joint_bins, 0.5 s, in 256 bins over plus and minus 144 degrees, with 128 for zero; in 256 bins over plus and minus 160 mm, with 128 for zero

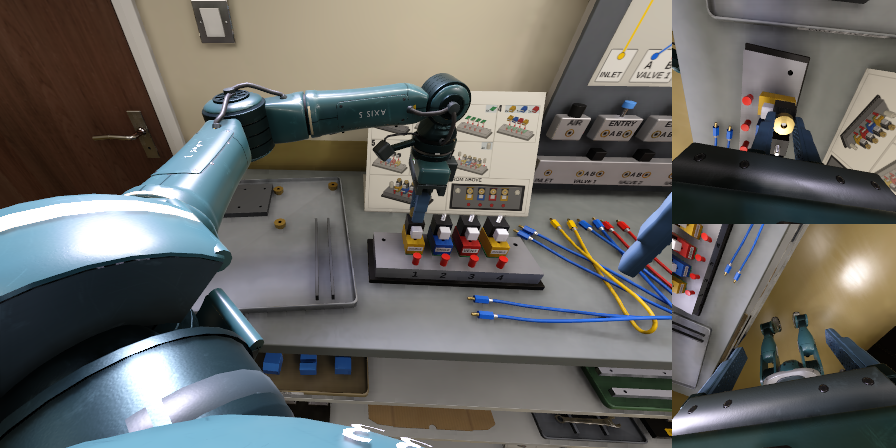R joints 126 25 -89 103 -55 97 -99, 348 -51 1206, 0 0 -100, 0 -100 0, 110. L joints 91 48 -86 89 -89 95 -9, 511 268 1022, 0 0 -100, 76 65 0, 25. Torso joints 421. Base. Head 46 40. Camera 88 61 1359, 54 55 -64, 72 -70 0

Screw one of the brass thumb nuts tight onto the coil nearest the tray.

128 128 128 128 128 128 128 255 127 128 129 128 128 129 74 35 128 128 128 128 128 128
